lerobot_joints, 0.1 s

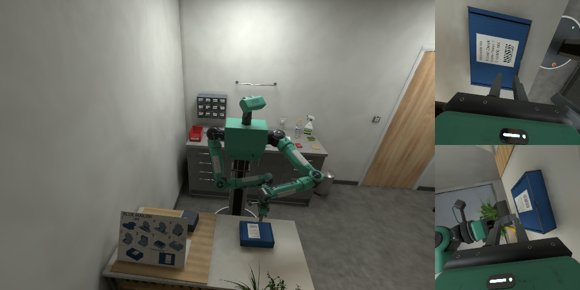R joints 28 -10 -84 95 135 115 -9, 441 133 1073, 87 -31 -38, -36 12 -93, 30. L joints 68 35 -88 104 69 -84 -19, 538 130 1028, 1 -1 -100, -100 -5 -1, 24. Torso joints 851. Base. Camera 1514 -89 2122, -87 -8 -49, -10 99 2
{"right_j1.pos": 27.7, "right_j2.pos": -9.6, "right_j3.pos": -83.5, "right_j4.pos": 95.4, "right_j5.pos": 134.7, "right_j6.pos": 114.9, "right_j7.pos": -8.7, "right_grip.pos": 27, "left_j1.pos": 67.7, "left_j2.pos": 35.4, "left_j3.pos": -87.7, "left_j4.pos": 103.5, "left_j5.pos": 69.4, "left_j6.pos": -83.5, "left_j7.pos": -18.5, "left_grip.pos": 22, "t1.pos": 851.3, "forward.pos": 0.0, "left.pos": 0.0, "turn_left.pos": 0.0}

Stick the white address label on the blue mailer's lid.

{"right_j1.pos": 27.7, "right_j2.pos": -9.5, "right_j3.pos": -83.4, "right_j4.pos": 95.6, "right_j5.pos": 134.6, "right_j6.pos": 115.0, "right_j7.pos": -8.9, "right_grip.pos": 27, "left_j1.pos": 69.6, "left_j2.pos": 41.3, "left_j3.pos": -85.8, "left_j4.pos": 107.1, "left_j5.pos": 72.4, "left_j6.pos": -85.3, "left_j7.pos": -21.4, "left_grip.pos": 36, "t1.pos": 851.4, "forward.pos": 0.0, "left.pos": 0.2, "turn_left.pos": 0.0}
